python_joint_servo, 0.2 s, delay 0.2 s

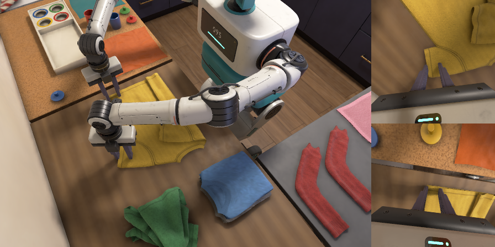R joints 111 23 -116 79 113 -78 -42, 534 -134 18, 0 0 -100, -100 -1 0, 34. L joints 106 11 -118 52 -62 81 -85, 603 129 18, 0 0 -100, -86 50 0, 34. Torso joints 213. Base. Camera 594 540 808, -26 -44 -86, -86 52 -1
right.servo_j([1.930, 0.398, -2.016, 1.371, 1.964, -1.357, -0.726])
right.gripper.move(0.034)
left.servo_j([1.853, 0.200, -2.063, 0.916, -1.081, 1.412, -1.490])
left.gripper.move(0.034)
torso.move(0.213)
base.move(0.000, 0.000, 0.000)

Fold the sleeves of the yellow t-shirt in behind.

right.servo_j([1.918, 0.397, -2.019, 1.371, 1.956, -1.347, -0.724])
right.gripper.move(0.028)
left.servo_j([1.846, 0.204, -2.065, 0.926, -1.087, 1.399, -1.485])
left.gripper.move(0.028)
